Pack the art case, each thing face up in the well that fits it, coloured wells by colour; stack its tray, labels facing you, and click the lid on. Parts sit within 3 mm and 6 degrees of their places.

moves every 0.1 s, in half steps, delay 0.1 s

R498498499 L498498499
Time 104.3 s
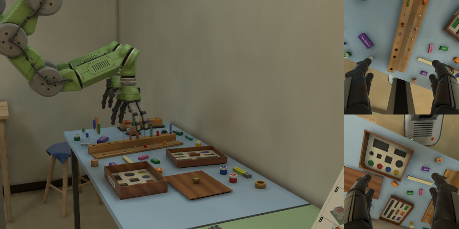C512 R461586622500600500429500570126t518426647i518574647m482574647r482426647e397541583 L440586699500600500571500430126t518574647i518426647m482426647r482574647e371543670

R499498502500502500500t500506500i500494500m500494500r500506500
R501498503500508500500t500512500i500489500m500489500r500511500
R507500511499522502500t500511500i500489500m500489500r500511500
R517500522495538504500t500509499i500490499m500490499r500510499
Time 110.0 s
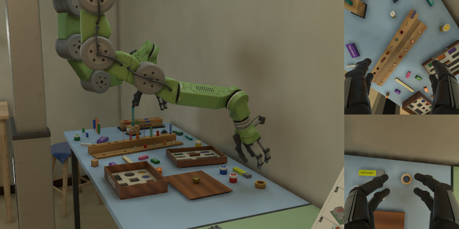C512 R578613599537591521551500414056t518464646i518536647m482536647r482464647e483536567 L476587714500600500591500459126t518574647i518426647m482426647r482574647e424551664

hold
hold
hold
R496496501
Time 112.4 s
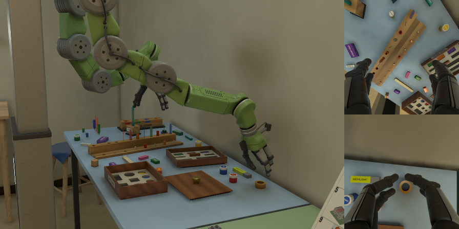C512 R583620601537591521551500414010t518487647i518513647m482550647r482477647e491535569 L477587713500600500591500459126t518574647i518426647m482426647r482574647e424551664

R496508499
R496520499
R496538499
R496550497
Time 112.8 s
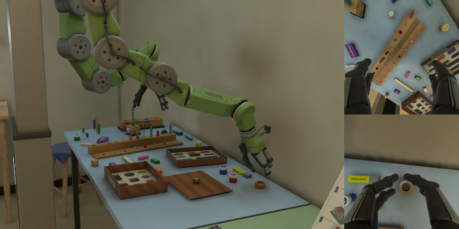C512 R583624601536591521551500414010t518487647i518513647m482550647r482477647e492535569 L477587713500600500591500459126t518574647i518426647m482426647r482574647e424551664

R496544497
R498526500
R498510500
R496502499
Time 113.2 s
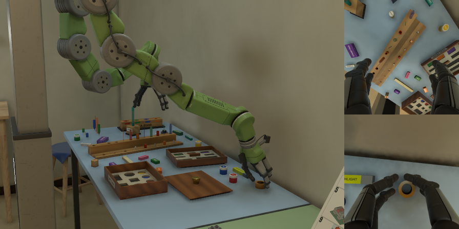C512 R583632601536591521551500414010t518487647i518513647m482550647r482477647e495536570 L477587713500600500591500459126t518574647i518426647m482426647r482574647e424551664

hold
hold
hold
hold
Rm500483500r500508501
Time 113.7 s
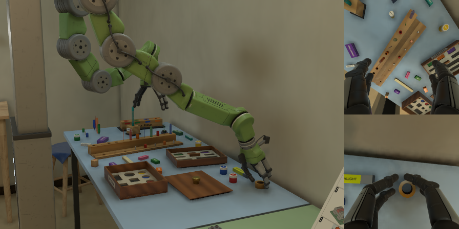C512 R583631601537591521551500414010t518487647i518513647m482550647r482477647e495536570 L477587713500600500591500459126t518574647i518426647m482426647r482574647e424551664

hold
Rm500484500r500509501
Rm500491500r500510499
Rm500490499r500511498
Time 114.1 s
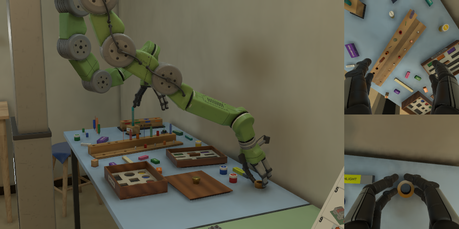C512 R583631601537591521551500414010t518487647i518513647m482535647r482484649e495536570 L477587713500600500591500459126t518574647i518426647m482426647r482574647e424551664

Rm500485498r500513497
Rm500484497
hold
hold
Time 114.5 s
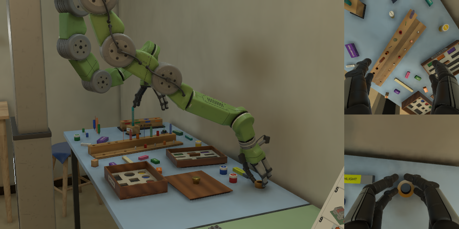C512 R583631601537591521551500414010t518487646i518513647m482534647r482485649e495536570 L477587713500600500591500459126t518574647i518426647m482426647r482574647e424551664

R492494501500498500500m500486498
R481486507500492500500
R457466517500478498500
R429446527502462498500
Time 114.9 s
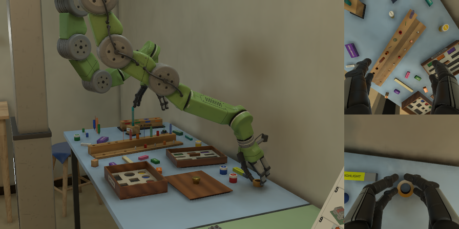C512 R579628603535591524557500418010t518487646i518513647m482534647r482484650e489537569 L477587713500600500591500459126t518574647i518426647m482426647r482574647e424551664

R401438535502450498500
R388442539502442498500
R383462536504438499500
R383482534504436499500
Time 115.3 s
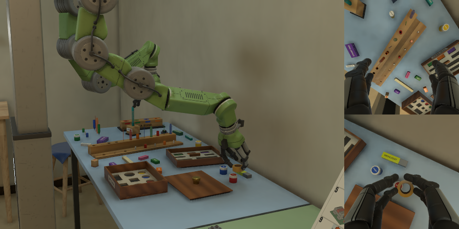C512 R556617610524590537584499446010t518487646i518513647m482534647r482484650e470540565 L477586713500600500591500459126t518574647i518426647m482426647r482574647e424551664

R384496530504436501500
R382500528504436501500
R381500523504436501500
R379500519506436503500
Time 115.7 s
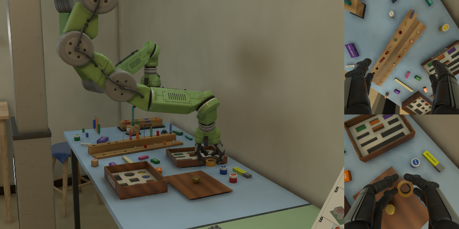C512 R530616617506589546600499490010t518487646i518513647m482534647r482484650e457541561 L477587713500600500591500459126t518574647i518426647m482426647r482574647e424551664

R380500515506438503500
R379502511504438503500
R379502507504436503500
R380502503504436503500
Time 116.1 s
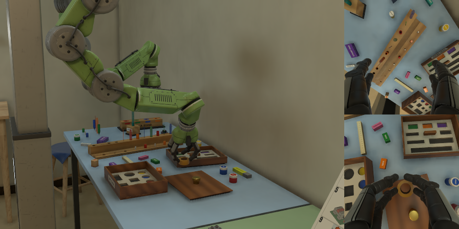C512 R504616619483588545594500535010t518487646i518513647m482534647r482484650e448540558 L477587713500600500591500459126t518574647i518426647m482426647r482574647e424551664

R378500501503436505500
R375500496503436505500
R376502492503438505500
R378500490503440505500e478500476
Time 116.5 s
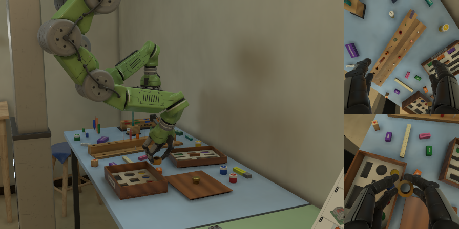C512 R478616618464586535569500573010t518487646i518513647m482534647r482484650e441539554 L477587713500600500591500459126t518574647i518426647m482426647r482574647e424551664

R390500488503444505500e485502477
R409502487501454506500e493500483
R441502488501470504500
R471500493502484502500
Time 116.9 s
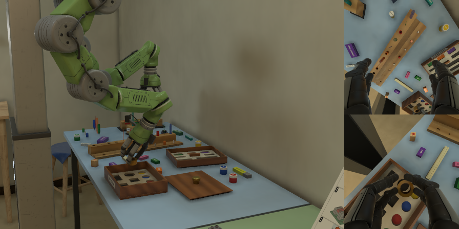C512 R458616616452585521540500592010t518487646i518513647m482533647r482485650e438539549 L477587713500600500591500459126t518574647i518426647m482426647r482574647e424551664

R486500498
R494500499500498502500
hold
hold
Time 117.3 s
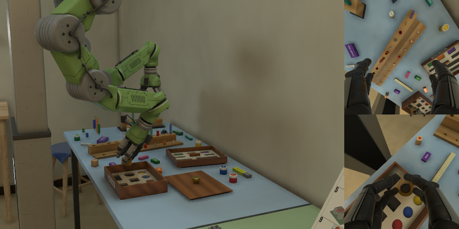C512 R457616616451585520539501592010t518487646i518513647m482533647r482485650e439539549 L477587713500600500591500459126t518574647i518426647m482426647r482574647e424551664

hold
R498502498
R498508498
R498522500
R498534500
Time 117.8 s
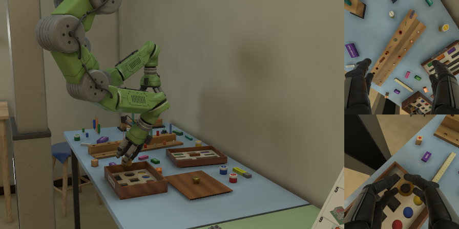C512 R457619616451585520539501592010t518487646i518513647m482533647r482485650e439540550 L477587713500600500591500459126t518574647i518426647m482426647r482574647e424551664

R498540498500498500500
R500538498
R500528498
R498514498
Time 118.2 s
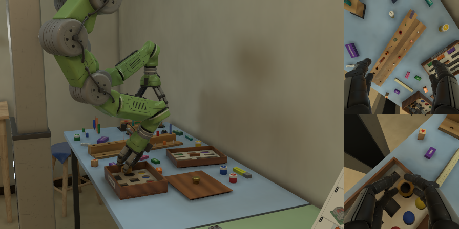C512 R458626616450585519538501593010t518487646i518513647m482533647r482485650e441542552 L477587713500600500591500459126t518574647i518426647m482426647r482574647e424551664

R498504498
R501502496
R503502496
R503502496
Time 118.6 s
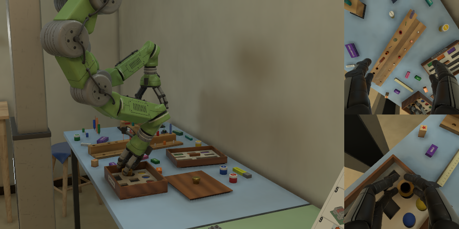C512 R458627615451585520538501593010t518487646i518513647m482533647r482485650e441543552 L477587713500600500591500459126t518574647i518426647m482426647r482574647e424551664

R500502498499500496500
R498504498497500493500
R494506499497500493500
R492506499497500493500
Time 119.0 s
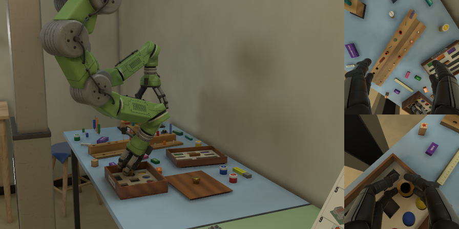C512 R458627615453586519538501593010t518487646i518513647m482533647r482485649e440542551 L477587713500600500591500459126t518574647i518426647m482426647r482574647e424551664

hold
hold
R496504499
hold
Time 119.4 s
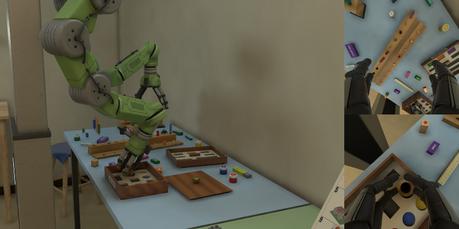C512 R458628616455588518538501593010t518487646i518513647m482533647r482485649e440542550 L477587713500600500591500459126t518574647i518426647m482426647r482574647e424551664

hold
hold
hold
R496496497
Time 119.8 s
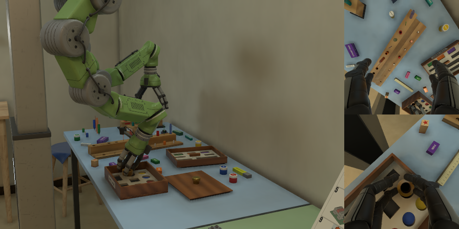C512 R458628616455588518538501593010t518487646i518513647m482533647r482485649e440542550 L477587713500600500591500459126t518574647i518426647m482426647r482574647e424551664

R496490497
R498486498
R500484500
R498488498
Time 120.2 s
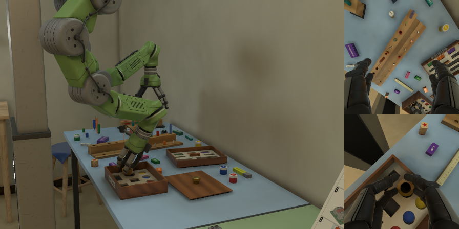C512 R458625615455588518538501593010t518487646i518513647m482533647r482485650e440541550 L477587713500600500591500459126t518574647i518426647m482426647r482574647e424551664

hold
hold
hold
R502500498504502503500
R505500497510502504500
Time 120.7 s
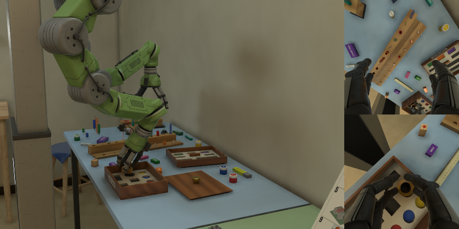C512 R458625615455587518538501593010t518487646i518513647m482533647r482485650e439541550 L477587713500600500591500459126t518574647i518426647m482426647r482574647e424551664

R505504495513502506500
R505506495513502506500
R503508496
R500508498
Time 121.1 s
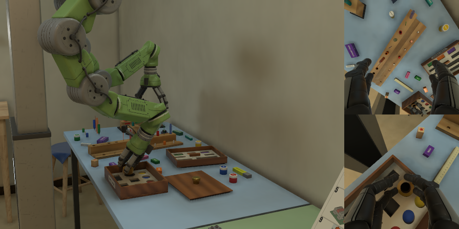C512 R459626615452584526540494592010t518487646i518513647m482533647r482485650e438542550 L477587713500600500591500459126t518574647i518426647m482426647r482574647e424551664

R501506496
hold
R501500496
R502500498
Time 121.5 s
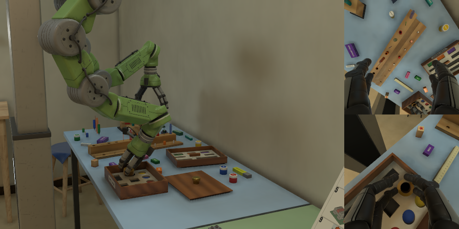C512 R459627615452584526540494592010t518487646i518513647m482533647r482485650e438542550 L477587713500600500591500459126t518574647i518426647m482426647r482574647e424551664

R500502498498500498500
R496504499497500493500
R494504501497500491500
R494502501497500491500
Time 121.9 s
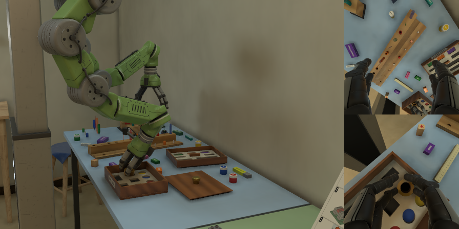C512 R459627615454585525539495592010t518487646i518513647m482533647r482485650e438542549 L477587713500600500591500459126t518574647i518426647m482426647r482574647e424551664

hold
hold
hold
hold
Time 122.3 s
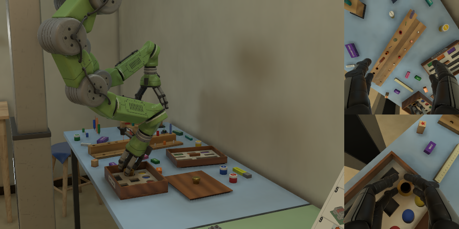C512 R459628615457587524539494592010t518487646i518513647m482533647r482485650e438542548 L477587713500600500591500459126t518574647i518426647m482426647r482574647e424551664

hold
R496502497
hold
hold
R499500496
